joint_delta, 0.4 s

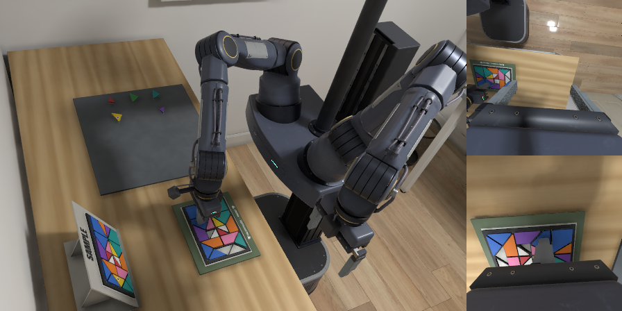R joints -25 76 27 65 -48 65 -113, 469 163 31, -1 0 -100, 0 -100 0, 0. L joints 10 1 -22 95 -17 74 -28, 330 462 272, 0 0 -100, 0 100 0, 110. Torso joints 535. Base. Camera 824 749 1000, -40 -57 -71, -89 42 16

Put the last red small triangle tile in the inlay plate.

R497503500493501503499500 B500500500
